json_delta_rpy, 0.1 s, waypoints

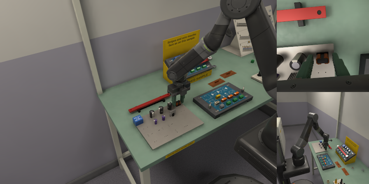R 490 182 22, 0 0 -100, -1 -100 0, 42. Base. Camera -99 684 693, 72 -33 -61, -48 -88 -8

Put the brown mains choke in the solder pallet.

{"arm": {"position": {"x": 0.2, "y": 0.2, "z": 0.1}, "rotation": {"roll": 0.0, "pitch": -0.4, "yaw": 0.1}, "grip": 0.02}, "base": {"forward": 0.2, "left": 0.3, "turn_left": 0.0}}
